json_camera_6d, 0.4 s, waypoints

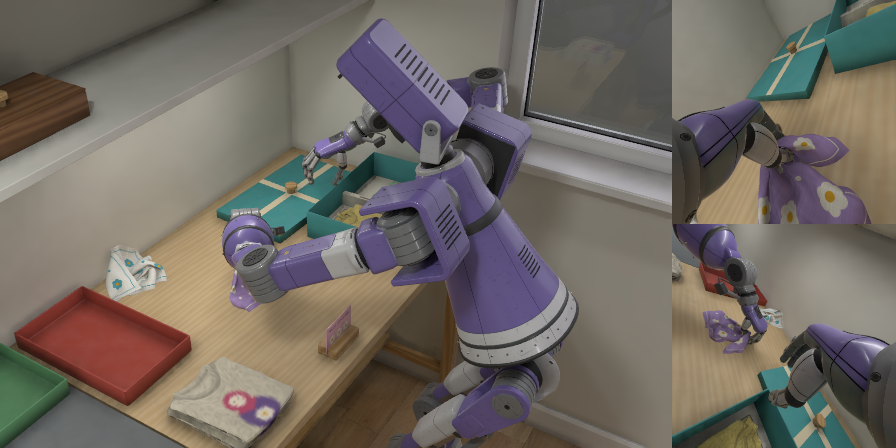R -33 -116 2140, -20 83 51, -96 -8 -25, 48, tips 15 15 124, 21 78 125, 4 78 126, -12 79 121. L -218 94 2127, 0 81 58, 18 57 -80, 0, tips 15 -39 125, 22 -49 125, 8 -50 126, -13 -47 122. Base. Camera 1281, 0 -83 -55
{"right": {"position": [-0.033, -0.116, 2.140], "rotation": [0.169, 0.548, -0.820, -0.964, -0.080, -0.252], "gripper": 0.048, "thumb": [0.015, 0.015, 0.124], "index": [0.021, 0.078, 0.125], "middle": [0.004, 0.078, 0.126], "ring": [-0.012, 0.079, 0.121]}, "left": {"position": [-0.218, 0.094, 2.127], "rotation": [0.984, -0.099, 0.145, 0.175, 0.573, -0.800], "gripper": 0.000, "thumb": [0.015, -0.039, 0.125], "index": [0.022, -0.049, 0.125], "middle": [0.008, -0.050, 0.126], "ring": [-0.013, -0.047, 0.122]}, "base": [0.000, 0.000, 0.000]}

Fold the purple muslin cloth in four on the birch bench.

{"right": {"position": [-0.033, -0.116, 2.140], "rotation": [0.169, 0.548, -0.820, -0.964, -0.080, -0.252], "gripper": 0.048, "thumb": [0.015, 0.015, 0.125], "index": [0.021, 0.078, 0.126], "middle": [0.004, 0.078, 0.126], "ring": [-0.012, 0.079, 0.122]}, "left": {"position": [-0.217, 0.091, 2.125], "rotation": [0.985, -0.099, 0.145, 0.175, 0.574, -0.800], "gripper": 0.048, "thumb": [0.015, -0.013, 0.124], "index": [0.021, -0.075, 0.126], "middle": [0.004, -0.078, 0.125], "ring": [-0.012, -0.076, 0.122]}, "base": [0.000, 0.000, 0.000]}
